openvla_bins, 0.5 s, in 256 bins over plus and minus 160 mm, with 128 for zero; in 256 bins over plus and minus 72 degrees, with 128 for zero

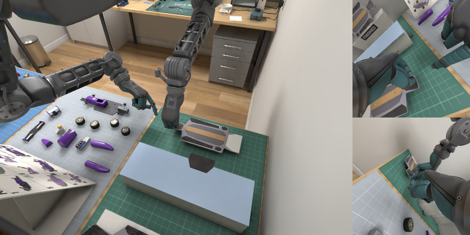R -145 -18 779, 3 94 35, 93 11 -36, 0, tips 33 78 95, 29 110 121, 6 40 64, -10 38 58. L -14 20 756, 15 52 84, 32 -83 46, 0, tips 15 -43 122, 16 -63 124, 6 -45 62, -10 -43 56. Base. Camera 1470, -2 -67 -74

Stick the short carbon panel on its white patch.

128 128 128 128 128 128 0 128 128 128 128 128 128 128 128 128 128 128 128 128 129 127 128 128 128 0 128 128 128 127 127 129 128 128 128 128 128 128 128 128 128
